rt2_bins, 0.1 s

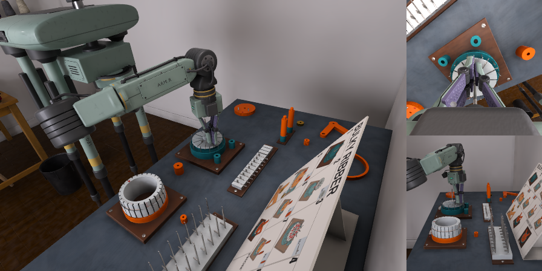R 581 54 79, 4 -3 -100, -52 -85 0, 1. Base. Camera 983 -438 516, -55 62 -55, 79 60 -11

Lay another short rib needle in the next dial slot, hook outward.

0 127 128 128 128 128 128 232 128 128 128
